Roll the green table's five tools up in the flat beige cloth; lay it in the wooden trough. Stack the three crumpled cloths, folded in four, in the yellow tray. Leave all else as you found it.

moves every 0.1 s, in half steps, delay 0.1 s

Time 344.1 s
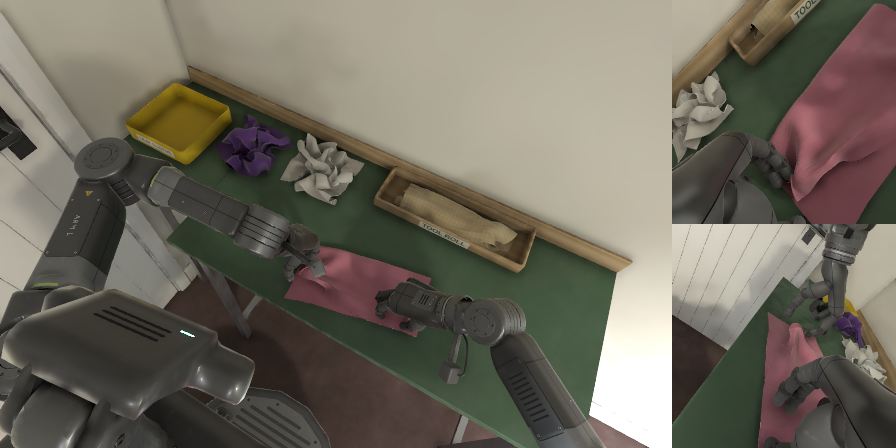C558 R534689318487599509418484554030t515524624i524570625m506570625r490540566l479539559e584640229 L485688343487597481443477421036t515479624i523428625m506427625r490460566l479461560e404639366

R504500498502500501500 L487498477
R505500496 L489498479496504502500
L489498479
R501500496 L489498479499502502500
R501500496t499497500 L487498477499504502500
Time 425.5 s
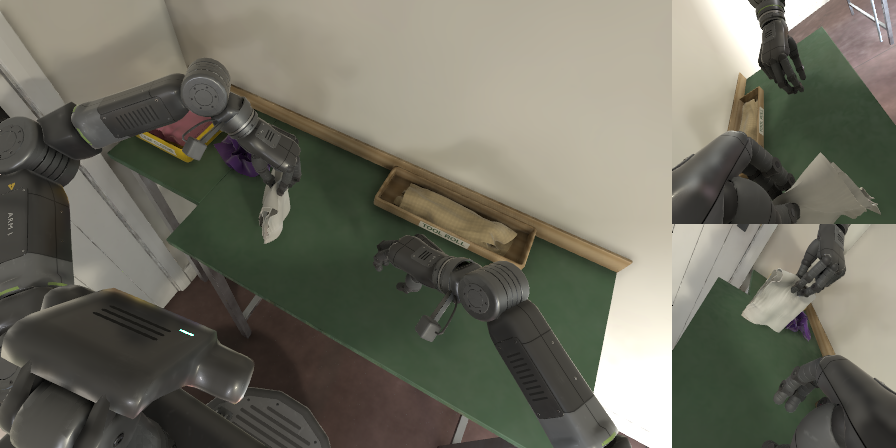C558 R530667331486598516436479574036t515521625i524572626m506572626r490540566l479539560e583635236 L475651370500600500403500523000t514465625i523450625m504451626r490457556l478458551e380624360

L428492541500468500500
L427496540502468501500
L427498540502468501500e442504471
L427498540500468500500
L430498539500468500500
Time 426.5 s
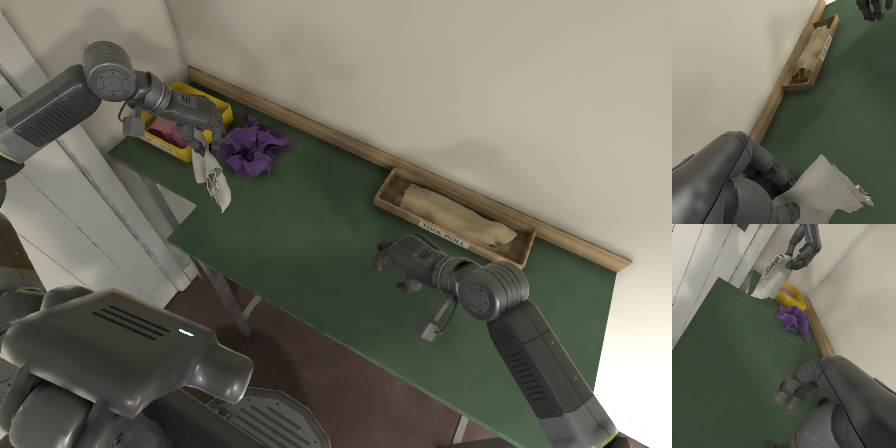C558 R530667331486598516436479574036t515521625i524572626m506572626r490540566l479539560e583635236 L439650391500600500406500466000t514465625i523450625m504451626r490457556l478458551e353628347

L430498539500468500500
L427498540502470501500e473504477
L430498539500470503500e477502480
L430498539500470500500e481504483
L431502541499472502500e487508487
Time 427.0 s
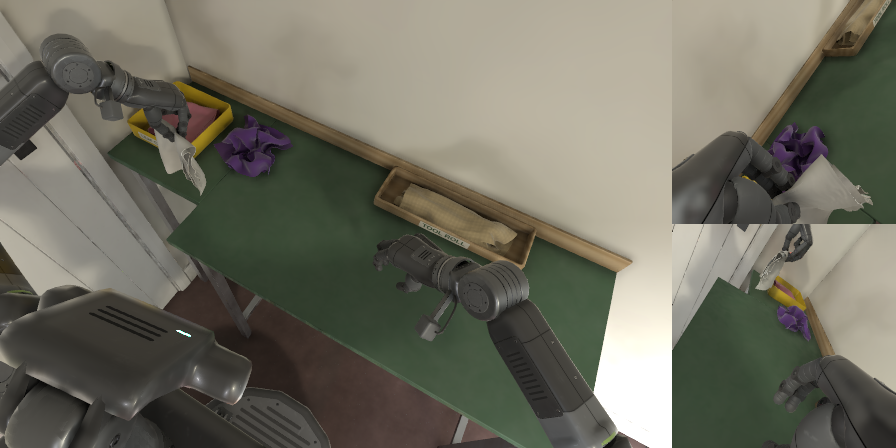C558 R530667331486598516436479574036t515521625i524572626m506572626r490540566l479539560e583634236 L419650402500600500420500440000t514465625i523450625m504451626r490457556l478458551e345631340

L430502542499472502500e487506487
L433504542500474503500
L431504541502474501500
L431508541499474502500
L436510541499476502500
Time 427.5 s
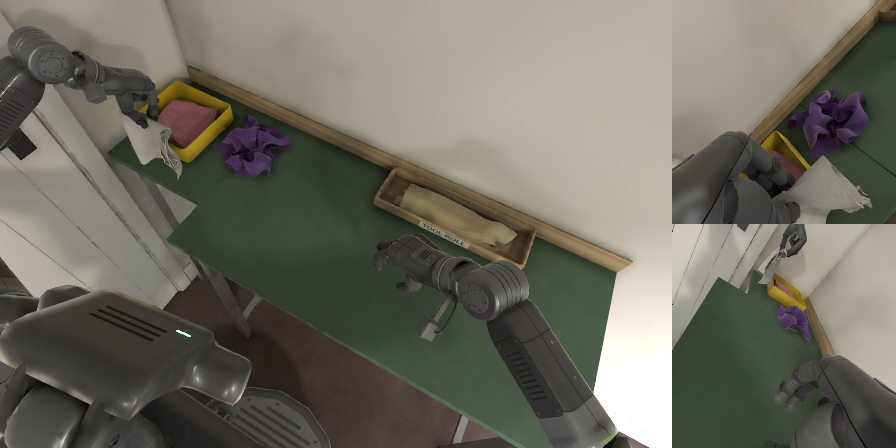C558 R530667331486598516436479574036t515521625i524572626m506572626r490540566l479539560e583634236 L401652413500600499436499423000t514464625i523450625m504451626r490457556l478458551e343632337

L444516540499480502500
L454522538500484503500
L468520526499488502500
L479514517499492502500
L492506507
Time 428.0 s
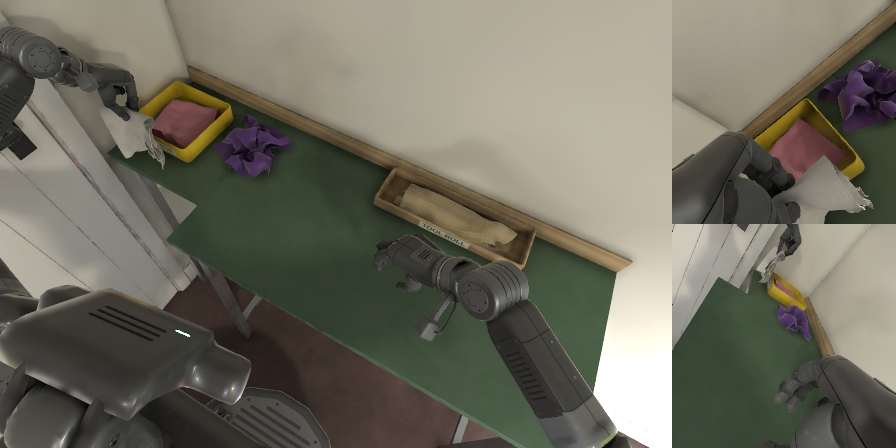C558 R530667332486598516436479574036t515521625i524572626m506572626r490540566l479539560e583634236 L389657422499600497449497414000t514464625i523450625m504451626r490457556l478458551e343633338

hold
L500498497502500501500
hold
hold
L502496497
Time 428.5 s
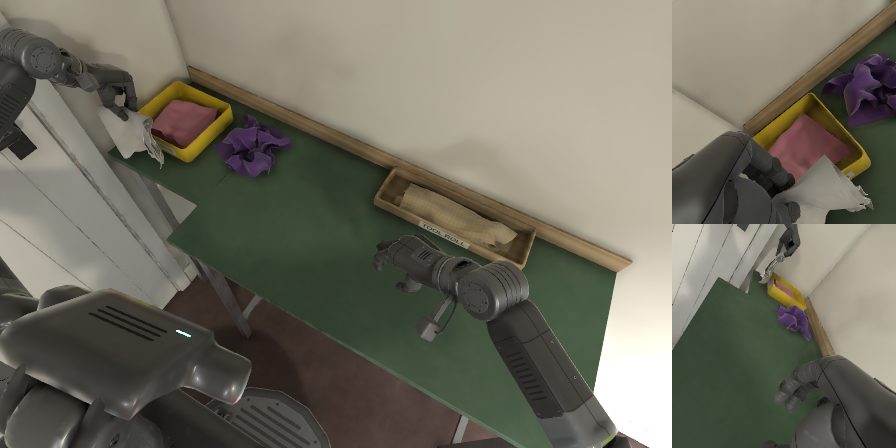C558 R530667331486598516436479574036t515521625i524572626m506572626r490540566l479539560e583634236 L388658423498600497449497414000t514464625i523450625m504451626r490457556l478458551e343633338

hold
hold
hold
hold
hold
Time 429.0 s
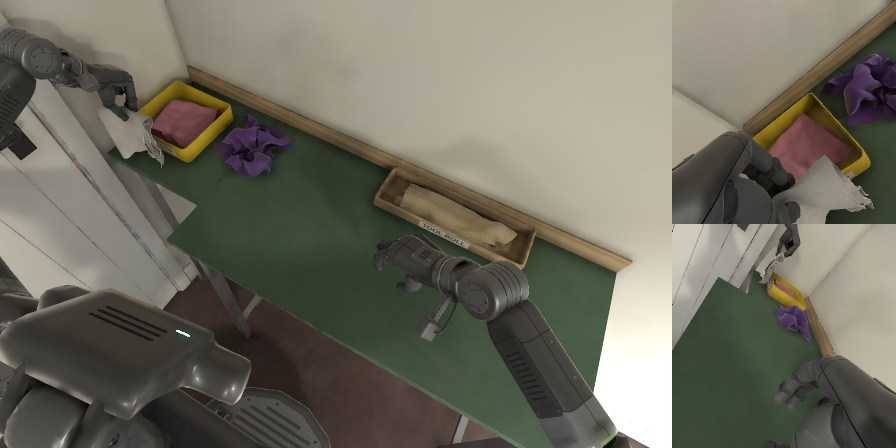C558 R530667331486598516436479574036t515521625i524572626m506572626r490540566l479539560e583634236 L388658423498600497449497414000t514464625i523450625m504451626r490457556l478458551e343633338

L505496504
L510498510497500500500
L515498519496498502500
L521500526496498502500
L521502529495498504500e531482529
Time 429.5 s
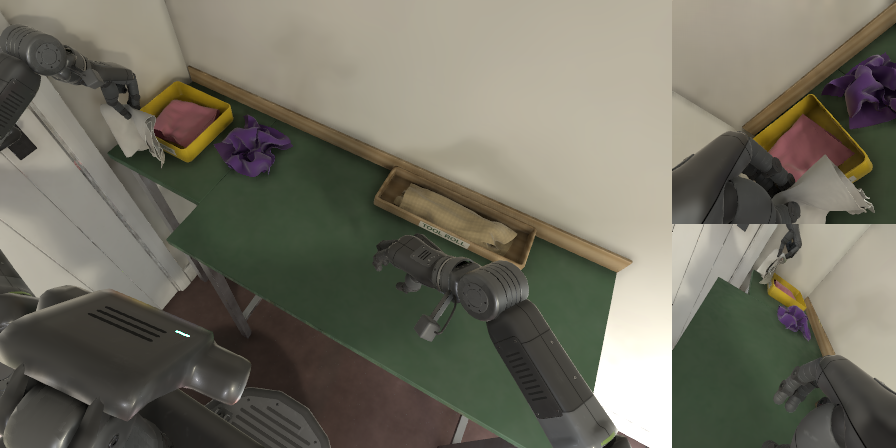C558 R530667331486598516436479574036t515521625i524572626m506572626r490540566l479539560e583634236 L390658426498600495450495414000t514464625i523450625m504451626r490457556l478458551e347632342

L521504529495498504500
L519502527496498505500
L519508527495500504500
L519510527495500504500
L519512527495500504500
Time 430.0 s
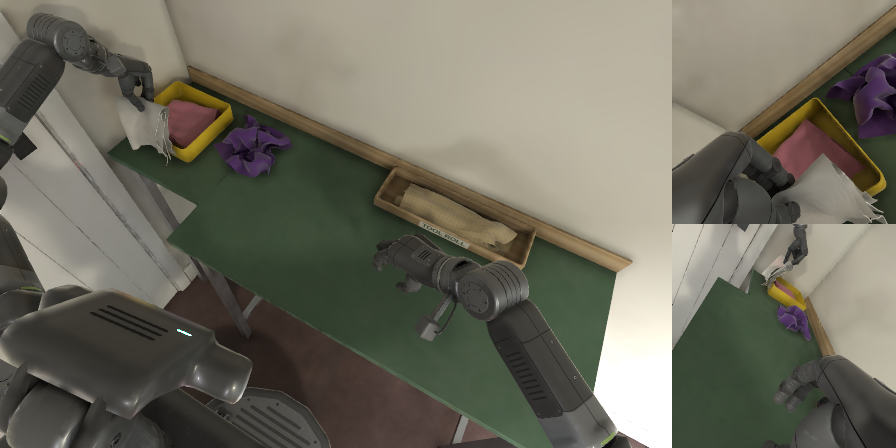C558 R530667331486598516436479574036t515521625i524572626m506572626r490540566l479539560e583634236 L395660434495599490451489414000t514464625i523450625m504451626r490457556l478458551e357628350

L518512526495500504500
L516516525496500505500
L516516525498500503500
L516518522499500502500
L516520522499500502500
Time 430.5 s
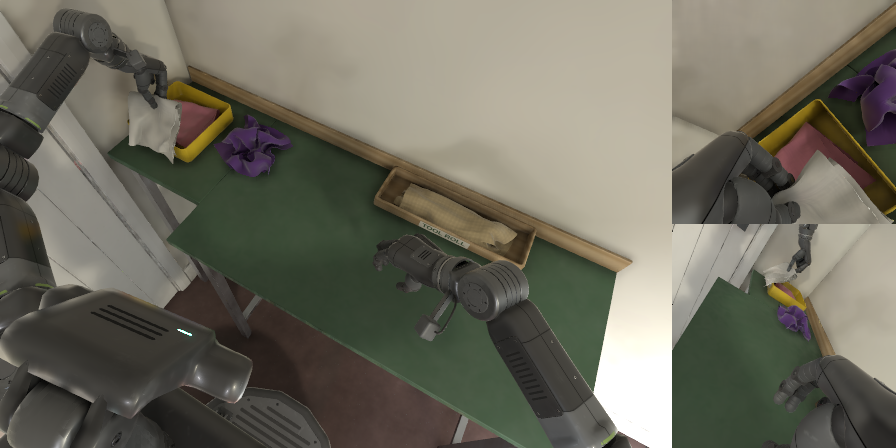C558 R530667331486598516436479574036t515521625i524572626m506572626r490540566l479539560e583634236 L399665441492599486451484414000t514464625i523450625m504451626r490457556l478458551e367628356

L514520521499500502500
L514522521
L513522520
L514522521503500500500
L514520521504500498500
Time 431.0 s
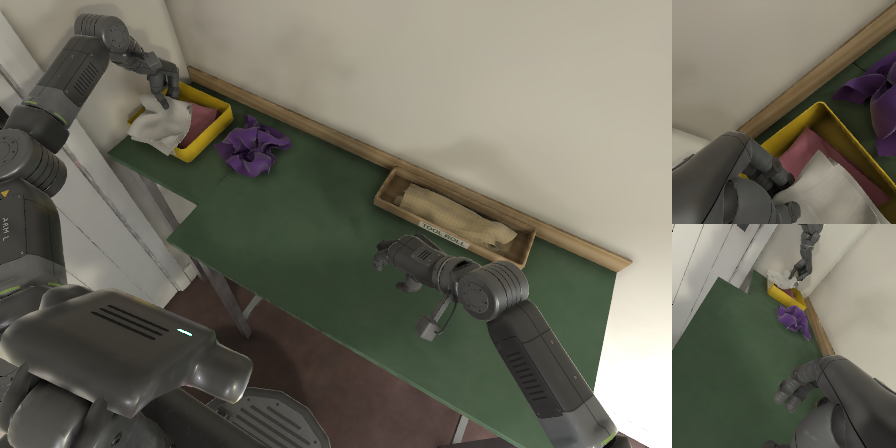C558 R530667331486598516436479574036t515521625i524572626m506572626r490540566l479539560e583634236 L402671447492598485451483414000t515464625i524450625m504451626r490457556l478458551e376630360

L516516522507500498500
L515514524508500496500
L515512524512500494500
L516514522512500494500
L514514521512500494500
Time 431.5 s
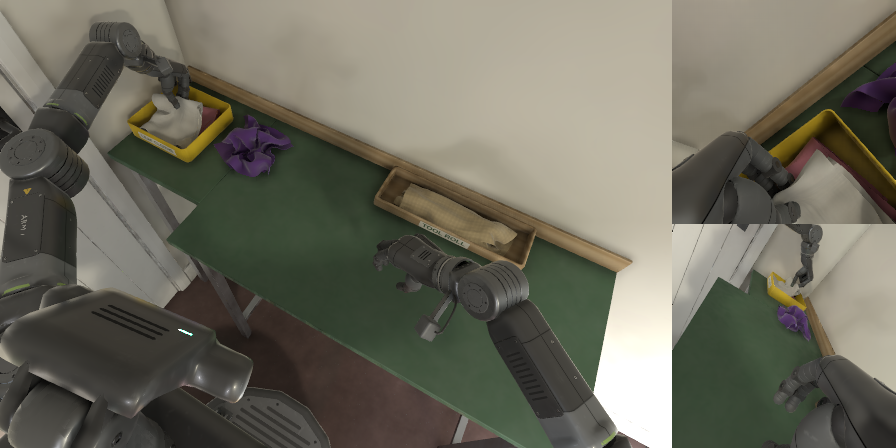C558 R530667331486598516436479574036t515521625i524572626m506572626r490540566l479539560e583634236 L406676454495600492451490414000t515464625i524450625m504451626r490457556l478458551e381633362

L513512520509500494500
L509510514508500496500
L508504509506500495500
L503502502
hold
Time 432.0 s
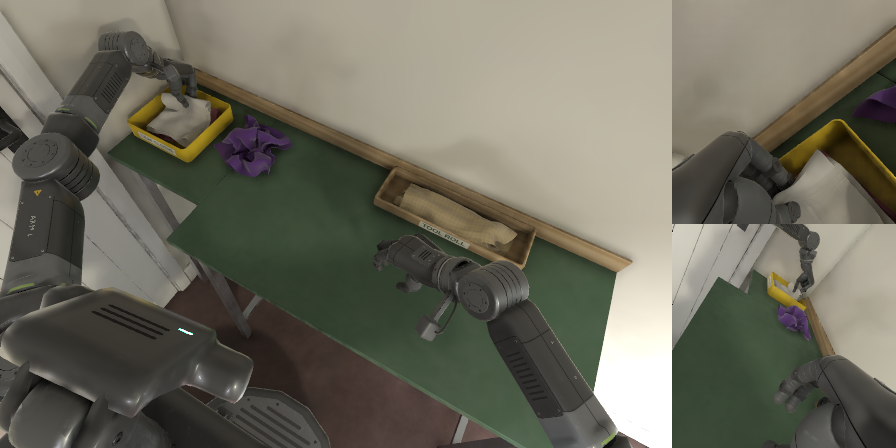C558 R530667331486598516436479574036t515521625i524572626m506572626r490540566l479539560e583634236 L409679458499600498450498413000t515464625i523450625m504451626r490457556l478458551e384635363

hold
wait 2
L501496496
L502494494
hold
hold
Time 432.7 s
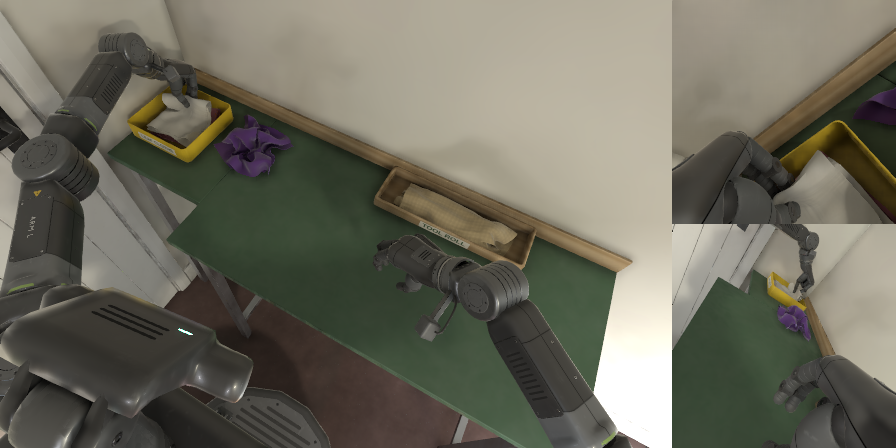C558 R530667331486598516436479574036t515521625i524572626m506572626r490540566l479539560e583634236 L409679458500600498450498413000t515464625i523450625m504451626r490457556l478458551e383635363

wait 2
Lt502482494i498507497m501507496r500500501l500500501
Lt501492497i500499499m502498498r501502503l501502502
Lt500503499i500489500m501487499r500501505l501502504
Lt500508500i500485501m502484500r500502505l501502507
Lt500510500i500486499m501486500r500501504
Li500493500m501493501r500500502
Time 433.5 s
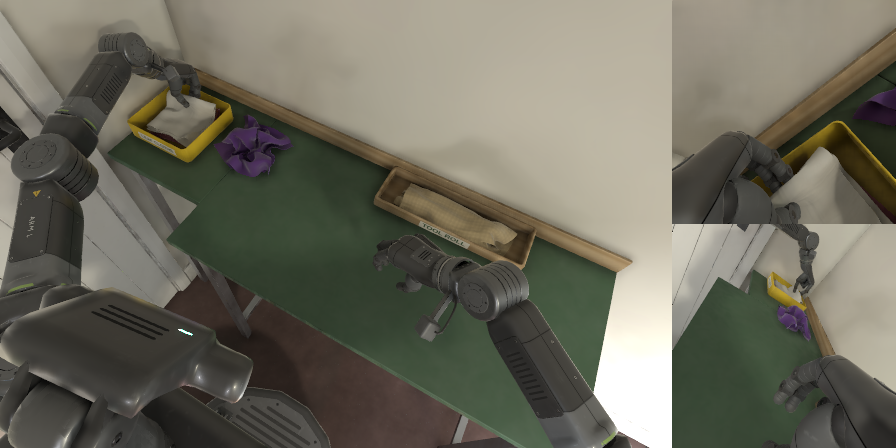C558 R530667331486598516436479574036t515521625i524572626m506572626r490540566l479539560e583634236 L409679458500600498450498413019t515470624i524436626m506436625r490459562l479461557e383635363

Lt500502500m500498500r500500502l500500502
Li500501500m500501500r500500502
Li500501500r500500502
Lr500500502
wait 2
L501488496
L501476496
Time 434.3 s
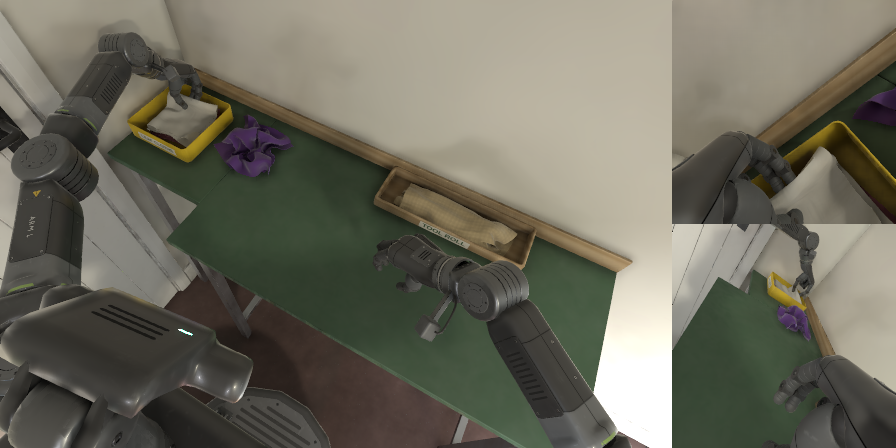C558 R530667331486598516436479574036t515521625i524572626m506572626r490540566l479539560e583634236 L409679458500600498450498413023t515472624i524434625m506435625r490459565l478461559e383635363

L499462494
L499454492
L499452492503500500500
L499456492e491478496
L499466492
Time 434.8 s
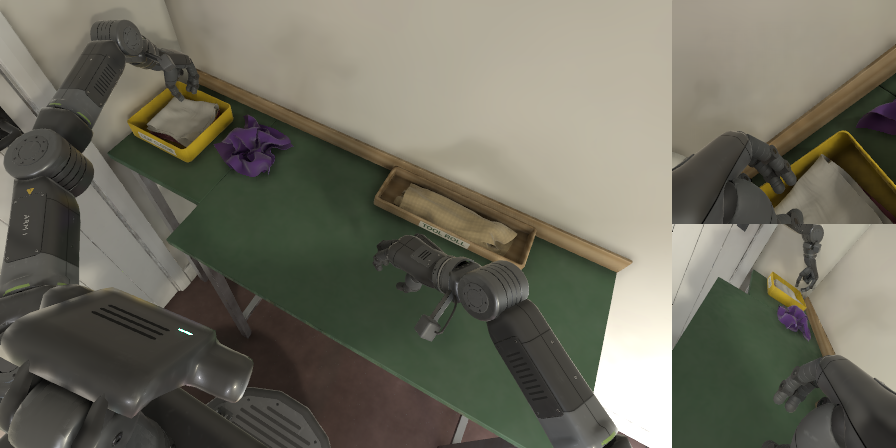C558 R530667331486598516436479574036t515521625i524572626m506572626r490540566l479539560e583634236 L409671457500600499451499413022t515472624i524434625m506435625r490459565l478461559e382632362

L500476493
hold
L501492496
hold
hold
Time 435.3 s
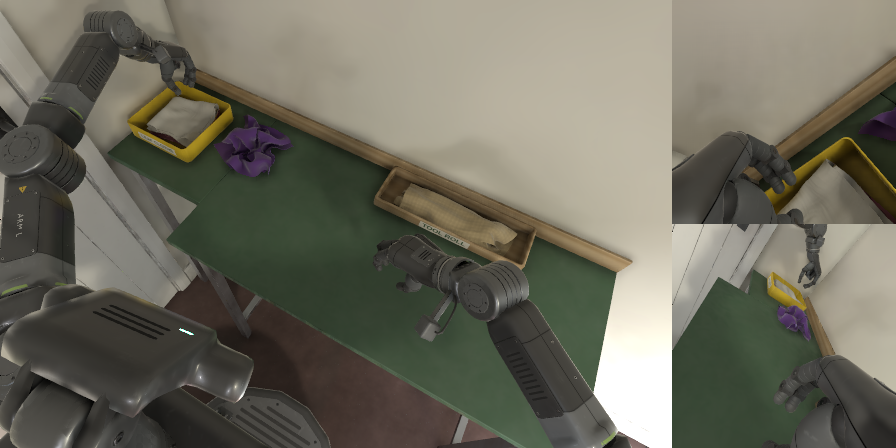C558 R530667331486598516436479574036t515521625i524572626m506572626r490540566l479539560e584635236 L409666457500600500450500413022t515472624i524434625m506435625r490459565l478461559e381629361

hold
R487498513502500501500t500504499i500498499m500499499 L503498492503500500500t500504500i500496500m500496500
R473500529503500502500t500508498i500495499m500497499r500500499l500500499 L507498490506500499500
R455500549505500504500t500503500i500498500m500499500r500499500l500499500e492494557 L511500486508502499500
R444500563506500505500t500505499i500498500m500498500r500500499l500500499e488494569 L513500483510502500500
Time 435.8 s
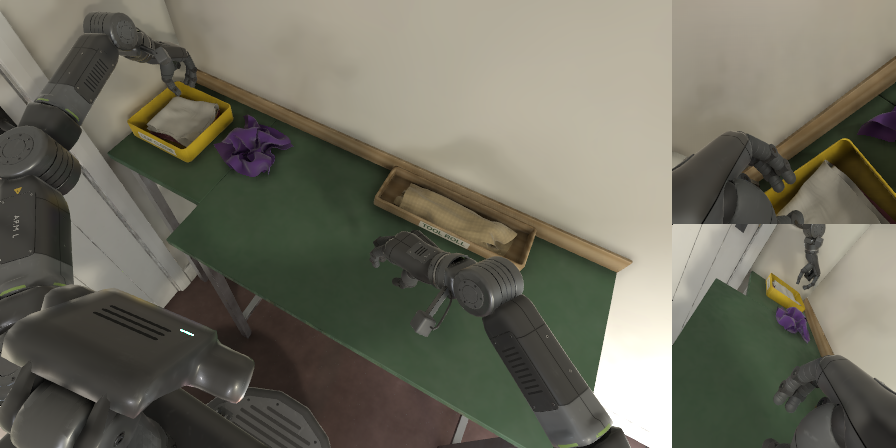C558 R527667335485597517436478574029t515526624i524569625m506571625r490540566l479539559e583634242 L410666456500600502450502413029t515475624i524431625m506431625r490459565l478461559e376630360

R437500573508500506500t500508498i499496499m500496499r500500497l500500497e482494579 L516500479510502500500
R437502573510500507500t500498500i500501500m500499500r500501500l500500501 L517500478511502499500
R437502573510500507500i500501500r500500501l500500501 L519500479511504499500
R438500571508500506500 L517498478511504499500
R438500571509502504500 L517498478510502500500
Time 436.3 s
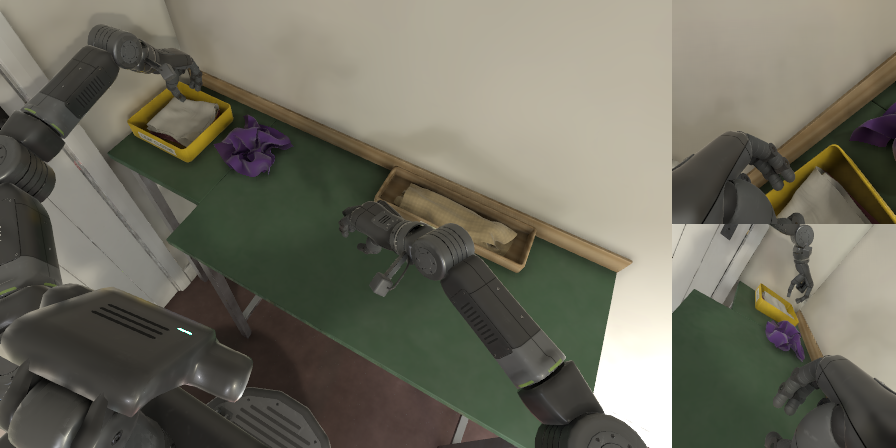C558 R512668352480595522438470572027t515527624i523569625m506569625r490540565l479539559e578634259 L413667452501599511449509415030t515476624i524431625m506431625r490459565l478461559e368631357

R438500571511502506500e461502574 L517500478510502500500
R438502571510500507500e457504573 L519498479511502499500
R440500572510500507500 L516498479511504499500
R438502571508500506500 L517500478510504500500
R438500571508500506500 L516500479510502500500
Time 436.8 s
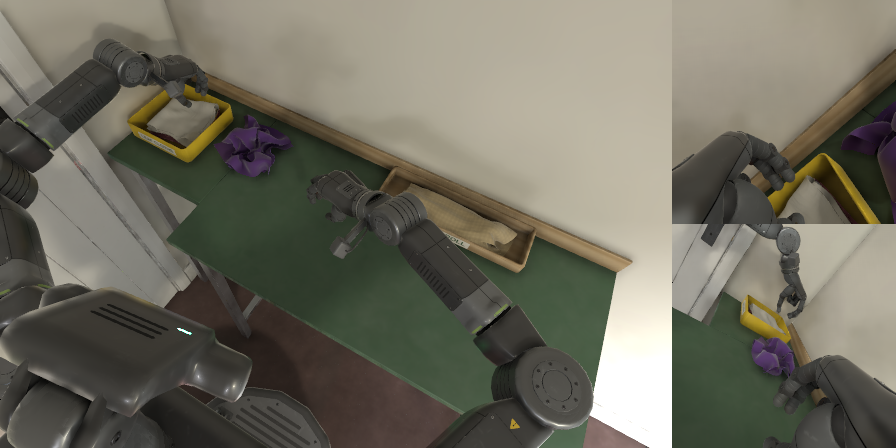C558 R494669373475592529440461570030t515524624i523569625m506569625r490540566l479539560e565636281 L418667447501598521446518418030t515476624i524431625m506431625r490459565l478461559e360633352

R438500571510500507500 L519500479511502499500
R440504572510502507500e435518561 L520504477511502499500
R441508571510502507500e432520559 L525510471514504498500
R443516572509500504500e425530556 L527516468517504498500
R444520573508500506500e419540554 L530522465518504499500
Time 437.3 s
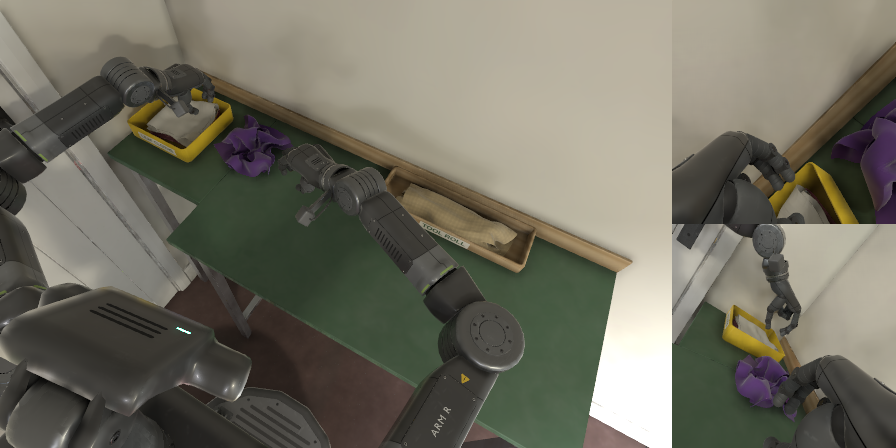C558 R478670392469588535442453567030t515524624i523569625m506569625r490540566l479539560e549642296 L423669442503595531445528421030t515476624i524431625m506431625r490459565l478461559e355635349

R444520573508500506500e410540549 L532522464518504499500
R448520568508500506500e406532544 L532522464518504499500
R453516562509500504500e406524537 L529518469517504498500
R464514548508502503500e420516529 L522514474514504498500
R476508532505502504500e440508519 L515510481508502499500
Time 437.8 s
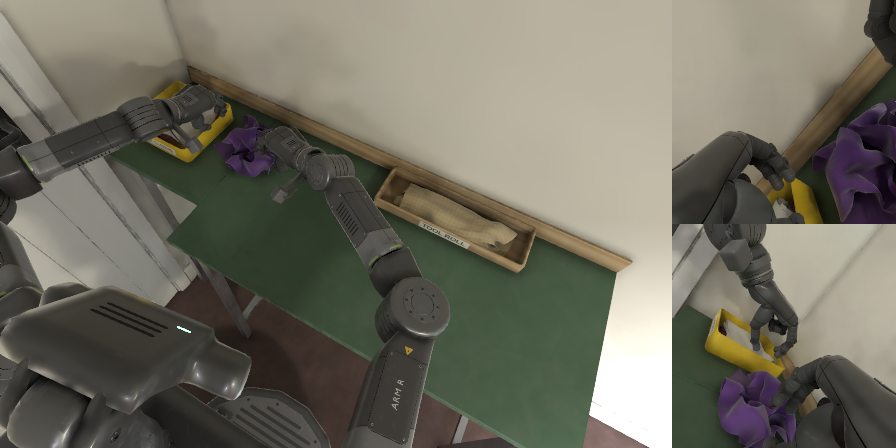C558 R464676410465585540444447564030t515524624i523569625m506569625r490540566l479539560e527649306 L431675435505589545443540428030t515476624i524431625m506431625r490459565l478461559e352638347

R489502514e466500509 L509502489
hold
hold
hold
hold
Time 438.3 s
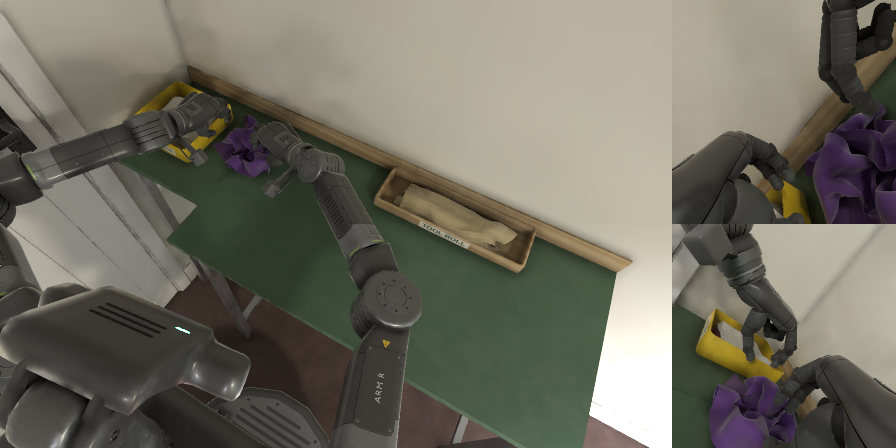C558 R462677413465584541446446564030t515524624i523569625m506569625r490540566l479539560e523649307 L432676434506588548443542430030t515476624i524431625m506431625r490459565l478461559e352639346

hold
hold
R502494494
hold
R502496494
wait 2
